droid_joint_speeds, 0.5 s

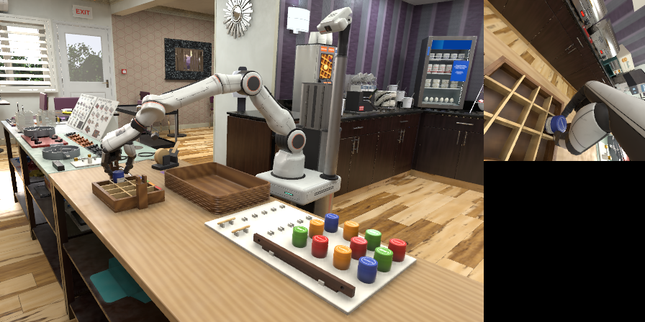R joints 16 37 72 -42 43 4, 788 -283 869, -11 -33 -94, 95 -32 0, 21, tips 21 37 177, 21 95 178, 9 64 89, -14 61 79, -31 59 72. Torso joints 374. Base. Camera 1314 938 1248, -68 -69 -25, -72 70 3

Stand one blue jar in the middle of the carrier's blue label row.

[0.00, 0.03, 0.05, -0.04, -0.08, 0.09, 0.95, -0.001, -0.012, 0.003, -0.002, 0.012, 0.003, 0.000, 0.000, 0.000, 0.000, 0.000, 0.000, 0.000, 0.000, 0.000, 0.000, 0.000, 0.000, 0.000]
